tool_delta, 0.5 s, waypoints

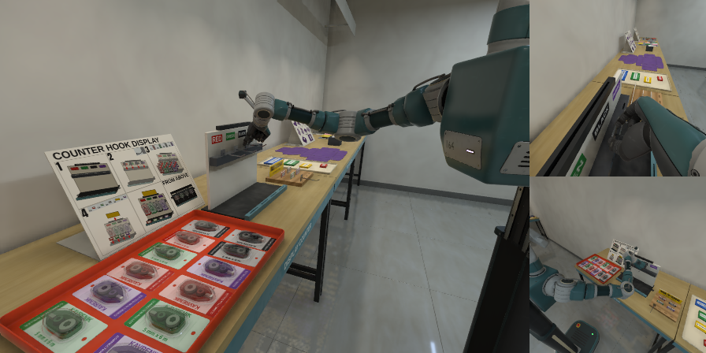R -67 170 1076, -52 81 26, 43 -2 90, 10, tips 15 29 124, 15 62 126, 7 45 62, -10 42 56, -22 42 51. Base. Camera 400, 1 28 96, 100 -2 0

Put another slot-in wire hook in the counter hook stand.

R496500506500500500490t502518494i503482493m500500500r500500500l500500500 B500500500
